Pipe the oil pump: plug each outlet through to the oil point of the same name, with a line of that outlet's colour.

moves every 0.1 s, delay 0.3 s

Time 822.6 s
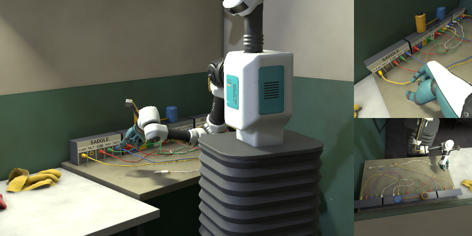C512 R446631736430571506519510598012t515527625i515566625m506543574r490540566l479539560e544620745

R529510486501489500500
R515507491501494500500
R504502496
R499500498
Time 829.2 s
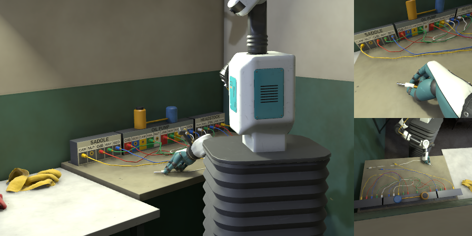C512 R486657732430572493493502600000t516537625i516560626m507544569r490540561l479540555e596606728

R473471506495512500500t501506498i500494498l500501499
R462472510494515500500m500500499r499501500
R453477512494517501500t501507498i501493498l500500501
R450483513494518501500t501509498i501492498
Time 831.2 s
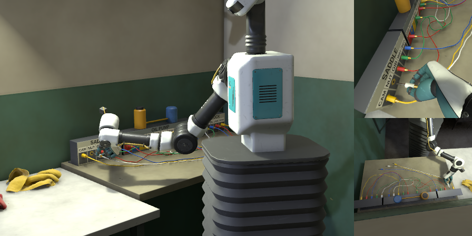C512 R415647761433567533568537563001t516537624i516560626m507545563r490543556l478542551e506617709

R501498499500501500500m500500503
Rr500500502
R500498500497502502500
R499497502492504505500
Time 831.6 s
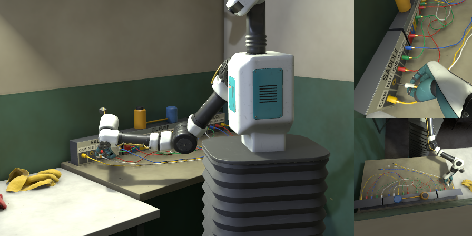C512 R414648761433567533568537563001t515536624i515561626m507545564r490542557l478541552e505617709

R498496503492505505500
R498497503495503503500
R498498503
R498497503
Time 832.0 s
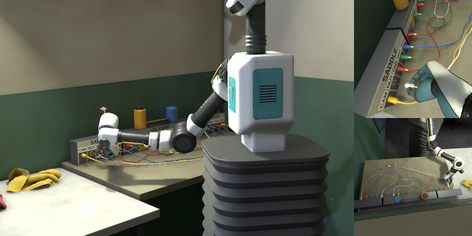C512 R414648762432566532569543558001t515536624i515561625m507545566r490542559l479541553e505616711

R498497503
R498498503
hold
R500498500
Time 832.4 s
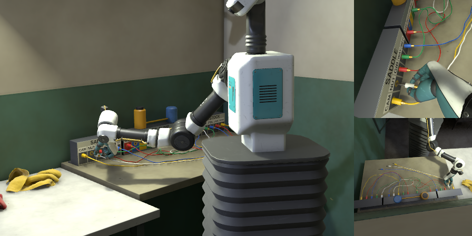C512 R412647763431566530569547554001t515536624i515561625m507545566r490542559l479541553e503614712

hold
hold
hold
hold
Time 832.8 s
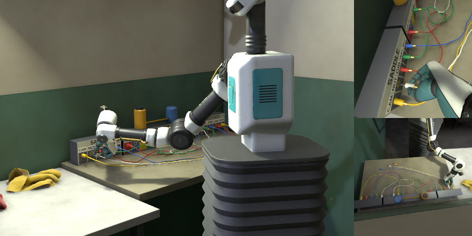C512 R412647764431566530569547555001t515536624i515561625m507545566r490542559l479541553e502614712

hold
R503497499
hold
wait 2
R500498501t502508498i501492498m500499501r500499501l500499501
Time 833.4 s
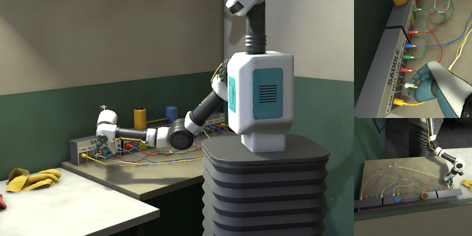C512 R412647764431566530569547555001t515536624i515561625m507545566r490542559l479541553e503614712

R498498502t502514496i502486496
R496498504t503521492i504479492m500500499r500500499l501500500
R495498504t503521492i504478491m500501498r500501498l500501498
R496498504
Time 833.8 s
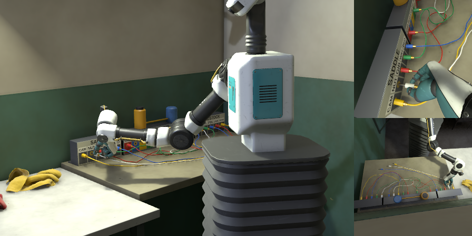C512 R411647765431566530569547555001t516537624i515560626m507544567r490541560l478540554e502614712

R497497503t502516495i502484494
Rt501505499i501495499r500500501l500500501
R503498498t500499500i501501500m500499501r500499501
R510500492502497501500t500497500i500503500
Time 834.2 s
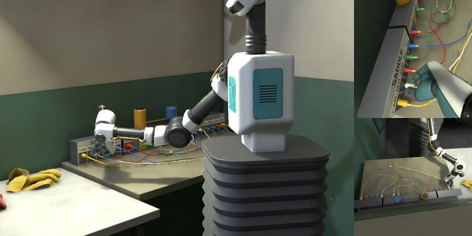C512 R410647767431566530569547554000t515537624i516560626m507545565r490542558l478541552e500612712

R516502487503494502500i500503500l501499501
R514501488
R507499494t499501500i500494500m499500509r500499507l501498506
hold
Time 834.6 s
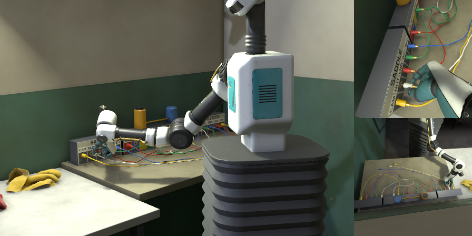C512 R411648765430565530567547557003t516534625i516562626m507544566r490541559l478541553e502613712

Ri500495500l500499505
R499498500t501509497i501493497m500500501r500500501l500500501
R500498501t500501500i500498500m500500501r500500501l500500501
Rt500501500m500499500
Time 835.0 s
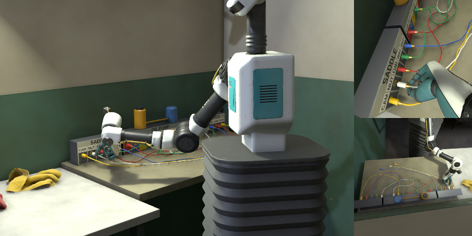C512 R414648763429564528566547559001t515535625i516558626m506544574r490540565l479539559e507617713

R500497501t500502499i500497499
R498497502t501511497i502489496m500500497r500500497l501501498
R496498502t501512496i502488495m500500497
R495497503t502510498i502490497m500500497l501500497
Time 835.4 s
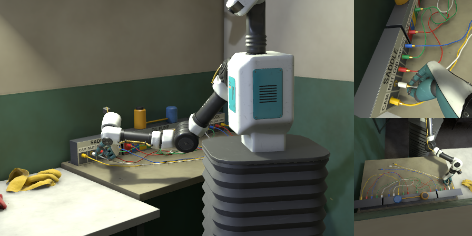C512 R414648763429564528566547559000t515537624i516556626m506543574r490540566l479539560e507617713

R494497504t502508498i501491497m500500497r500500497l501500497
R493498505t502507498i501492498m500500497r500500497
R494498505t502505498i501494498m500500497l500500498
R494498505t502504499i501495499m500500497r500501497l500500498
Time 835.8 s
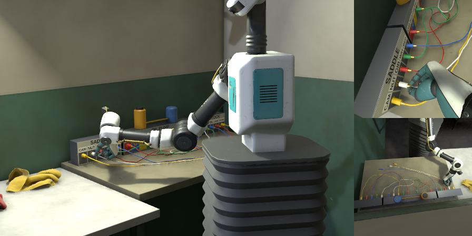C512 R412648764429564528566547559000t514539624i516555625m506543571r490540563l479539557e506616713

R493498506t502503500i501496499r500501499l500501499
R493498506t502503500m500501500l500501500
R492498507t503502500i501497499r500500502l500500501
Rm500500502l500500502
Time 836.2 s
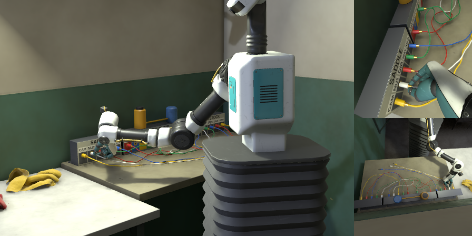C512 R411648766429565528566547559000t512538624i516556626m506543567r490541559l479540554e503614713

Rm500500503r500500503
Rl500500502
Rm500500502
R494498505t503501500i500497500m500500502r500500501l500499502
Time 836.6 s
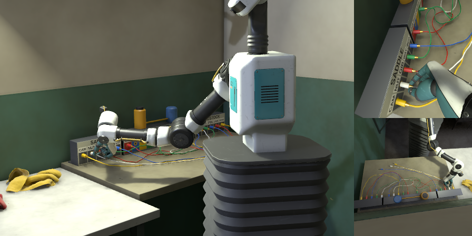C512 R410648766429565528566547559000t512538624i516556626m506544569r490541562l479540556e502613713

R498499502r500500501
R503499499
R503499498501500501500
R502499497r500500501
Rt502501500i500501500m500500501
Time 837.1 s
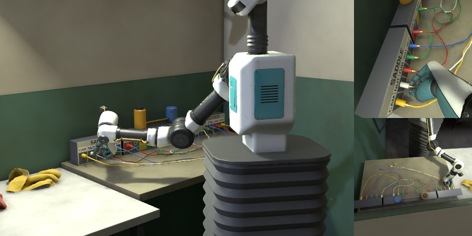C512 R411648766429564528566547559000t512537624i516555626m506544572r491541564l478539558e504614713

R500498499t502496500i499507500m500500502r500500502l501500501
Rt502492499i499510499
Rt501492499i499510499
Rt500494500l500500501
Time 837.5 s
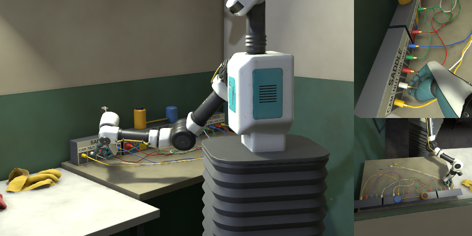C512 R411648766429564529566547559000t514536625i516555626m506544573r491541564l478539558e504615713

hold
hold
hold
R506489496500497499500t500501500
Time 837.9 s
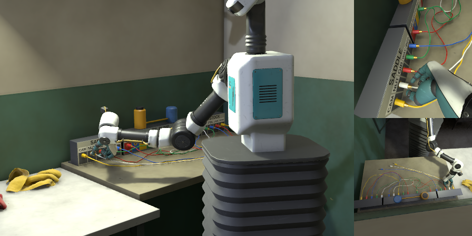C512 R411648766428564529565547559011t515528624i515565625m506544574r491541566l479539559e504615713

R511480493499494498500
R516474492497490495500
R518474493497486493500
R518478494497483491500
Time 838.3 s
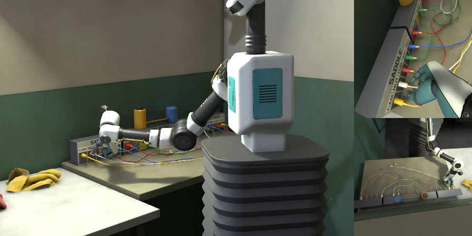C512 R413644764428565525564546562012t515528625i515566625m506544574r491541566l479539560e507616715

R518482495497482490500
R517486497497483491500
R516489499497483491500
R516491500498483490500
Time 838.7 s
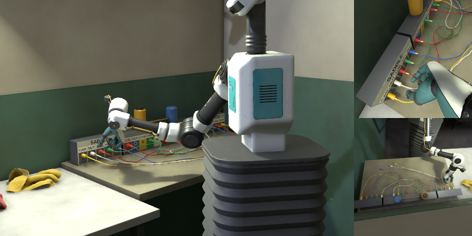C512 R421636761433574506553542573011t515528624i515566625m506544574r491541566l479539560e514615725

R516493500499484490500
R516494500499484490500
R515495500499483490500
R515496501500483490500
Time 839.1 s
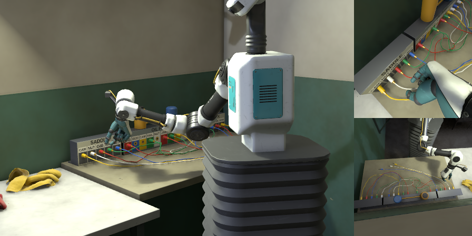C512 R428633760445583489540538584011t515528624i515566625m506544574r491541566l479539560e520610736

R515497501501484490500
R516498501501484490500
R516499501501484490500
R516499500502484490500
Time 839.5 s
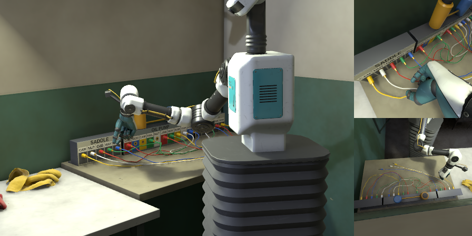C512 R434632760460589478525534591011t515528624i515566625m506544574r491541566l479539560e524605742

R516500500503484490500
R516501500503484489500
R517501500503484490500
R518501500504484490500
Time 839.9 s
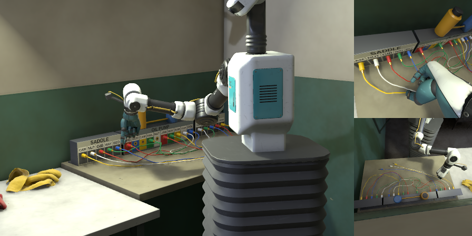C512 R442633761483595473505528596011t515528624i515566625m506544574r491541566l479539560e529598750

R519500500505484490500
R521501499505484490500
R521501498505485491500
R520499498505488493500
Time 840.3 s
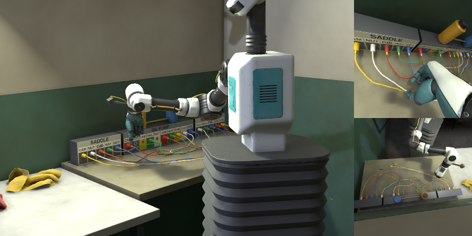C512 R450634761504597477486523596011t515528624i515566625m506544574r491541566l479539560e533594754

R516498498503491494500
R509498498502495496500
R503499498
hold
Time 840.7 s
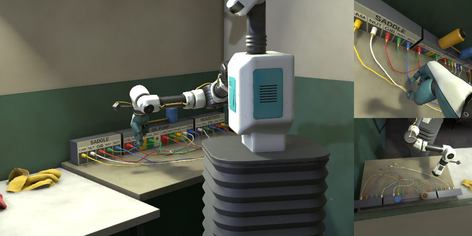C512 R459635761518597486471519594011t515528624i515566625m506544574r491541566l479539560e538580761

hold
hold
hold
hold
R499499499
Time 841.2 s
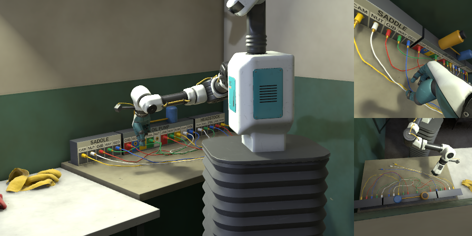C512 R460635761520597486470519593011t515528624i515566625m506544574r491541566l479539560e539579761

hold
hold
hold
hold
B499498497
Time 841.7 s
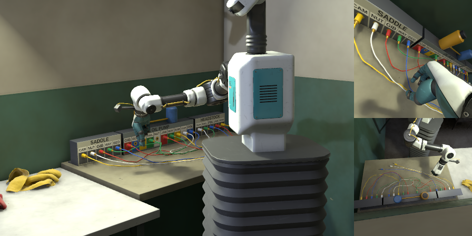C512 R460635761520597486470519593011t515528624i515566625m506544574r491541566l479539560e539581761

B496493492
B493488487
B490483482
B487479476
B484475472
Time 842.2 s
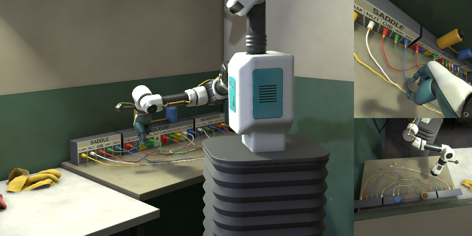C512 R462635764520597486472519594011t515528624i515566625m506544574r491541566l479539560e540581762

B482472468
B481469465
B480467462
B479466461
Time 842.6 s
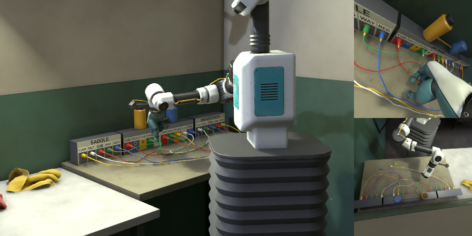C512 R477635782519597485479519596011t515528624i515566625m506544574r491541566l479539560e553581773

B479466461
B479466461
B478466461
B479467463
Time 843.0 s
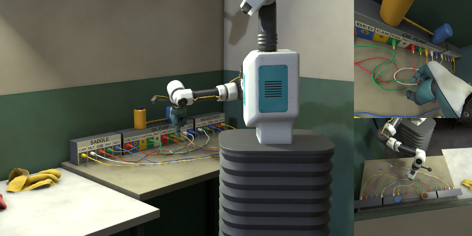C512 R505635810516597482492519598011t515528624i515566625m506544574r491541566l479539560e582581792

B481470466
B483473468
R499498498500500500500 B485476472
B487479476
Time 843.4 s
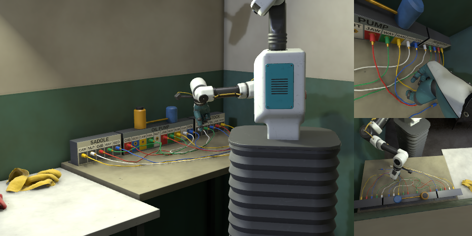C512 R533635830514597480503519598011t515528624i515566625m506544574r491541566l479539560e607581804

B490483481
B493488487
B496493493
hold
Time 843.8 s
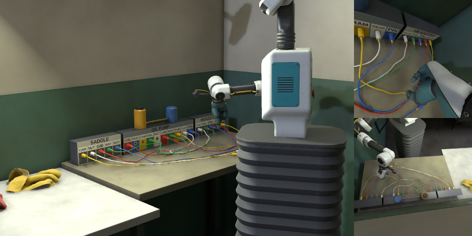C512 R551635841512597479509519598011t515528624i515566625m506544574r491541566l479539560e621579809

hold
hold
hold
hold
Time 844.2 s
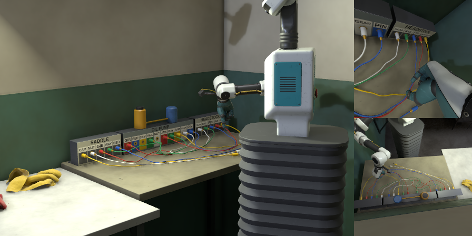C512 R555635844512597479511519597011t515528624i515566625m506544574r491541566l479539560e627579811

hold
hold
hold
R502501496501497498500
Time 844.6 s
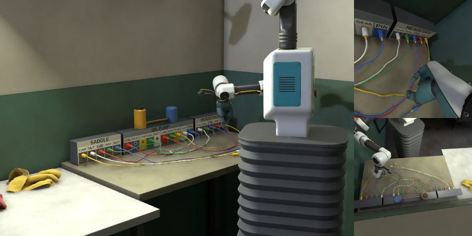C512 R555635844512597479511519597011t515528624i515566625m506544574r491541566l479539560e627579811

R506503494501493495500
R509504492502489492500
R510504492503487491500
R511504490504486490500
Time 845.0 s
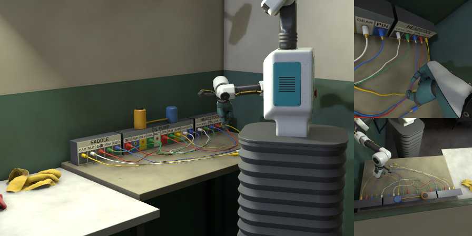C512 R557636843516597481507518598011t515528624i515566625m506544574r491541566l479539560e628579811

R511503489504486490500
R511503489504485490500
R511503489505485490500
R512502489506486490500
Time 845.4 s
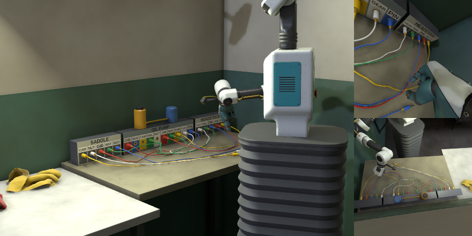C512 R562638839533594491489514599011t515528624i515566625m506544574r491541566l479539560e630584809

R513502488506486490500
R513503488507485491500
R514504487507485491500
R514503487508486492500
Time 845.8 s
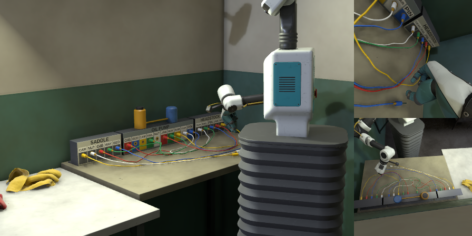C512 R568639836547588507470509595011t515528624i515566625m506544574r491541566l479539560e634589805

R515504486508486492500
R518505485509486492500
R520506484509487493500
R521508484506492495500
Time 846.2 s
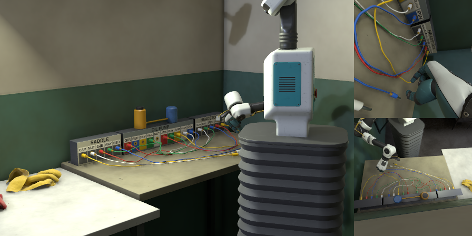C512 R575641831553580527451503587011t515528624i515566625m506544574r491541566l479539560e641593799

R520509486
R512506492
hold
hold
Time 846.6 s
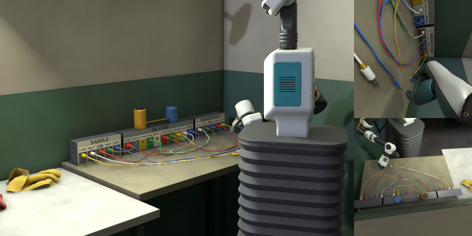C512 R584644826555573541440500580011t515528624i515566625m506544574r491541566l479539560e651595791

hold
hold
hold
R498500498
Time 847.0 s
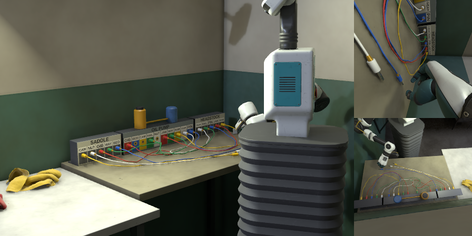C512 R585645825555573541440500580011t515528624i515566625m506544574r491541566l479539560e652593791

R497500498
hold
hold
hold
R496503503
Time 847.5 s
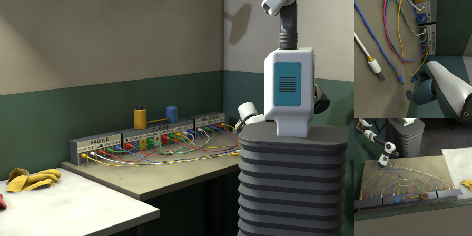C512 R585645825555573540441500580011t515528624i515566625m506544574r491541566l479539560e652596789

R493508507
R492516509
R492523508500499500500
R494522504
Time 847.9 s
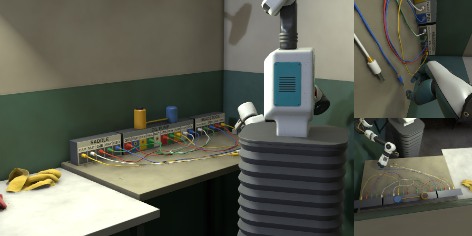C512 R584646826555573540441500580011t515528624i515566625m506544574r491541566l479539560e651599787

R497516501
R499511500
R499507500t500505500i500496500
hold
